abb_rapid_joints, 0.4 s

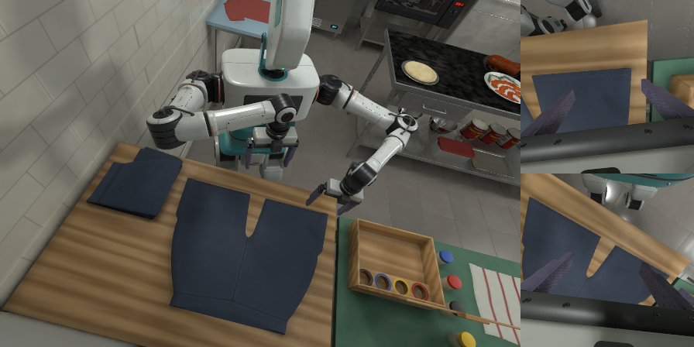R joints 108 19 -80 115 -67 97 -81, 303 -27 1096, 0 0 -100, 0 100 0, 128. L joints 85 56 -88 111 -87 85 -144, 418 219 937, -4 -13 -99, 32 94 -13, 128. Torso joints 390. Base. Camera 786 -232 1805, -52 21 -83, 15 98 15
T_ROB_R: MoveAbsJ [108.4,18.9,-79.8,115.2,-67.1,96.7,-80.7], vmax, fine, tool0;
T_ROB_R: g_MoveTo 128.0;
T_ROB_L: MoveAbsJ [84.8,55.8,-87.6,110.7,-87.2,84.6,-144.1], vmax, fine, tool0;
T_ROB_L: g_MoveTo 128.0;
Set_torso [389.9];
Set_base [0.0,0.0,0.0];

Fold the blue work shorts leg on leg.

T_ROB_L: MoveAbsJ [91.8,51.4,-95.8,110.0,-89.4,84.5,-144.6], vmax, fine, tool0;
Set_base [-0.3,0.0,0.0];
